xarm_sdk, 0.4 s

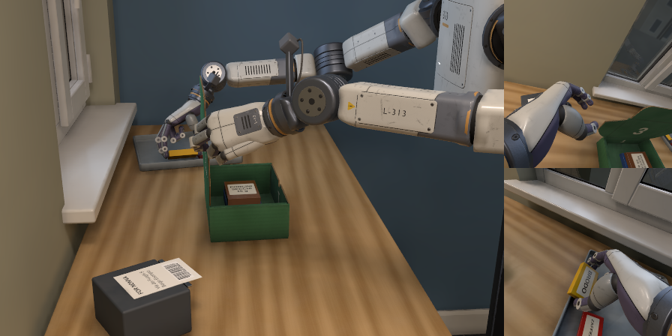R 694 -327 38, -7 40 -91, 98 17 0, 70, tips 15 5 125, 24 90 126, 6 89 125, -10 41 57, -21 40 52. L 607 245 251, 23 -79 -57, -96 -29 0, 34, tips 15 -22 124, 24 -71 126, 6 -71 125, -10 -40 66, -22 -39 59. Base. Camera 620 1270 579, -6 -94 -35, -100 7 0
right.set_servo_cartesian([694.3, -327.4, 38.3, 179.9, -24.2, 100.0])
right.set_gripper_position(618)
right.move_thumb(15.3, 4.6, 124.8)
right.move_index(23.8, 89.6, 125.7)
right.move_middle(6.1, 89.0, 125.0)
right.move_ring(-9.6, 41.0, 57.0)
right.move_little(-21.4, 40.4, 52.3)
left.set_servo_cartesian([607.1, 245.2, 251.5, 179.9, -55.2, -73.3])
left.set_gripper_position(297)
left.move_thumb(14.9, -22.4, 124.0)
left.move_index(23.6, -71.1, 125.6)
left.move_middle(6.3, -70.8, 124.8)
left.move_ring(-9.9, -40.2, 66.0)
left.move_little(-21.6, -38.7, 59.0)
base.move(0.0, 0.0, 0.0)

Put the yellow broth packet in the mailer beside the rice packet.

right.set_servo_cartesian([658.3, -301.6, 99.5, 180.5, -14.7, 98.1])
right.set_gripper_position(489)
right.move_thumb(15.3, 15.4, 124.8)
right.move_index(23.6, 86.3, 125.7)
right.move_middle(6.1, 82.0, 124.3)
right.move_ring(-10.3, 43.6, 55.5)
right.move_little(-21.7, 42.2, 50.7)
left.set_servo_cartesian([606.8, 245.4, 251.5, 179.9, -55.2, -73.3])
left.move_thumb(14.7, -21.8, 123.7)
left.move_middle(6.2, -70.6, 124.9)
left.move_ring(-9.9, -40.3, 65.6)
left.move_little(-21.4, -38.8, 59.1)
base.move(0.0, 0.1, 0.0)
